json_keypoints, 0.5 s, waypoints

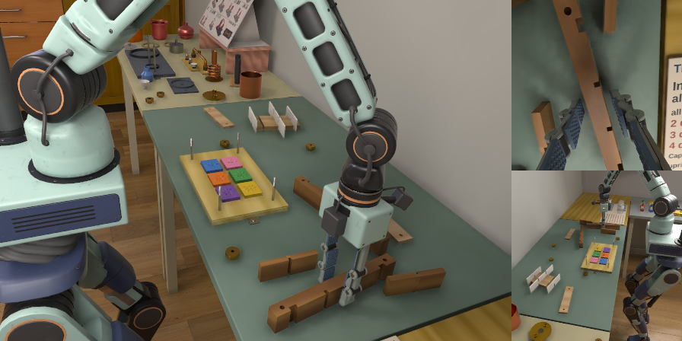R 417 -289 37, -1 0 -100, 16 -99 0, 42. Base. Camera 58 -701 564, 36 78 -51, 92 -38 6
{"arm": {"points": [418.0, -288.7, 157.1, 411.9, -258.3, 37.1, 421.7, -319.6, 37.1]}, "base": [0.0, 0.0, 0.000]}

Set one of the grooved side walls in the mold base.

{"arm": {"points": [418.4, -288.1, 153.7, 415.8, -277.5, 33.7, 419.3, -299.4, 33.7]}}
